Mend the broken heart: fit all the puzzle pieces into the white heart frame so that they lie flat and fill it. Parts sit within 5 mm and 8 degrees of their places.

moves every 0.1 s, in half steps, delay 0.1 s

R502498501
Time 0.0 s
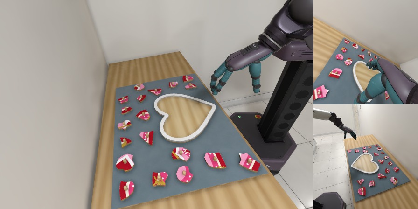C540 R549574351500600500401500511096t515488623i521606624m504606625r487607622l472604602e647494399

Rm500498500
Ri498500500m500481499r500489501l500498501
Ri496500500m500456485r500458494l502476507
Ri495500500m502445462r502437467l506446496
Rm502459456r503450448l507439468
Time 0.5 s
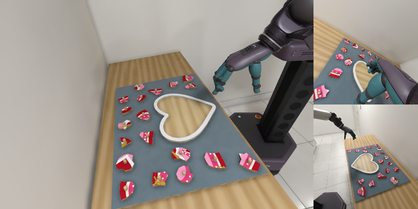C540 R549574351500600500401500511086t515488623i518605624m504572617r487577620l473589608e646494399

Ri498500500m502483469r502477457l505462455
Rl501489465
Rm500499494l500500486
R502498504t500501500i500499500m500500496r500501495l500501494
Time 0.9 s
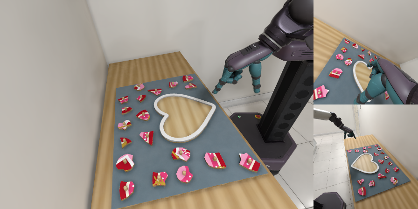C540 R549574351500600500401500511072t515488623i516605624m506544578r490539571l478538564e647494399

R497498512t500512501i500489501m500500497
R487498527t500514501i500488501
R466496557500498500500t500515501i500485501
R444496592500496500500t500513500i500486500
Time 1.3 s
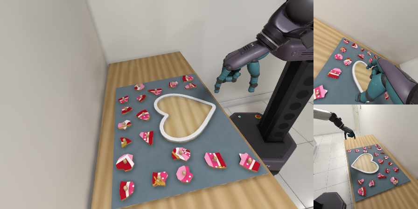C540 R547574355500600500401500510051t515502624i516592625m506544575r490540566l478539560e645493401

R428496618t500513500i500487500
R420496629500496500500t500513500i500488500
R419496631500496500500t500512500i500488500
R419494631500496500500t500510500i500488500
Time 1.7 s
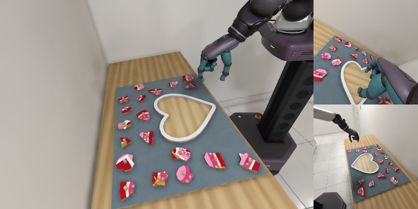C540 R535574373500600500400500508030t515515624i516577625m506544575r490540566l478539560e639488407

R419494631499496502500t500509500i500495500
R420494629499496502500t500502500i500496500
R422496630499496502500t500503500i499498500
R420494629500496500500t500502499i500496499m500500499r500500499l501500499
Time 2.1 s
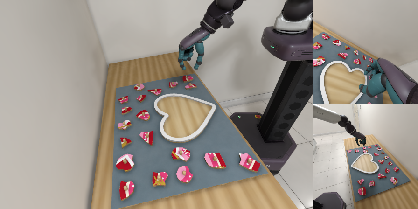C540 R518573398500600500400500505017t515524625i516568625m506544575r490540566l478539560e624483420

R419494631500496500500t500507498i500493498m500500497r500500497l501500497
R419494631500494500500t500502500i500497500m500500499r500500499l500500499
R421494632t500505499i500495499m500500498r500500498l500500498
R422494630499496502500m500500497r500500497l500500498
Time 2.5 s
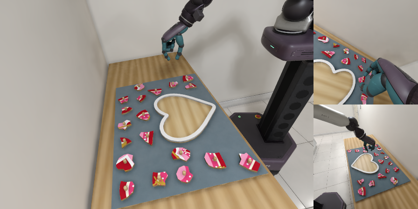C540 R505573418500600500400500502010t515528624i516564625m506544572r490540565l479539558e614483430

R422494630499496502500t500498501i500504501m500500502r500500502l500500501
R422496630499496502500m500500502r500500502
R420494629500496500500i499505501
R420494629500496500500m500500501r500500501
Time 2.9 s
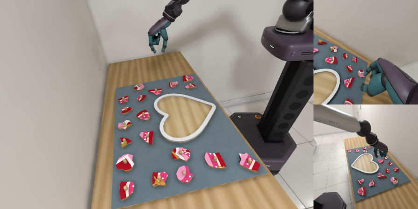C540 R491572441500600500400500500013t515527624i516567625m506543573r490540565l478539559e602485444

R424494623499496502500m500500501
R433496614499496502500
R448496590
R464496565
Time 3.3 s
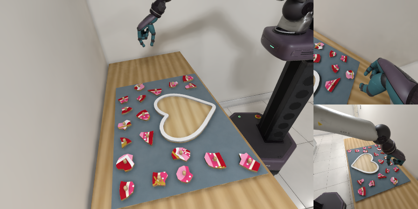C540 R477572461500600500400500497014t515527625i515567625m506543574r490540566l478539559e591493458

R481496538
hold
hold
hold
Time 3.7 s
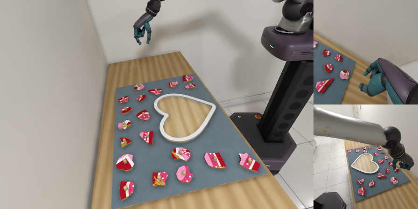C540 R473571468500600500400500497014t515527625i515567625m506544574r490540566l478539559e586498463

hold
hold
R503498502
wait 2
R503498502 B501501501
B504507505
B510517513
R502500497500498500500 B517529522
